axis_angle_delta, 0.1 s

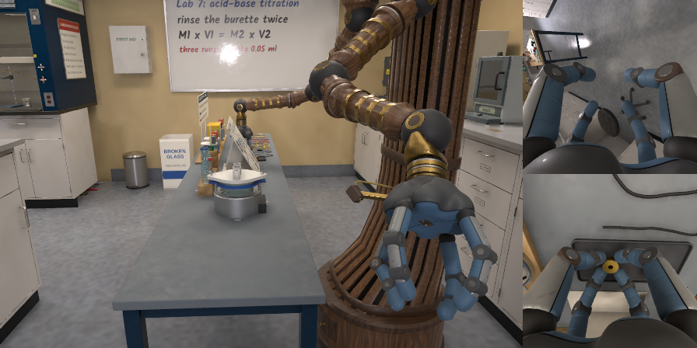R 590 -635 24, 0 0 -100, -68 73 0, 27, tips 0 -23 179, 24 0 179, 0 24 179, -21 0 180. L 439 1033 219, 30 68 -67, 54 -70 -46, 70, tips 0 45 179, 45 0 179, 0 -45 179, -45 0 179. Base. Camera 707 1437 522, -11 -95 -28, -99 11 -1

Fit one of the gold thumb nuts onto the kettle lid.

right position: 0.0 0.0 0.4; gripper: 0.8; thumb: 0.0 1.2 -0.5; index: -1.5 0.0 -0.7; middle: 0.0 -1.7 -0.7; ring: 1.3 0.0 -0.8
left position: 0.0 0.0 0.0; gripper: 7.0; thumb: 0.0 0.0 0.0; index: 0.1 0.0 0.0; middle: 0.0 0.0 0.0; ring: 0.0 0.0 0.0
base: 0.0 0.0 0.0
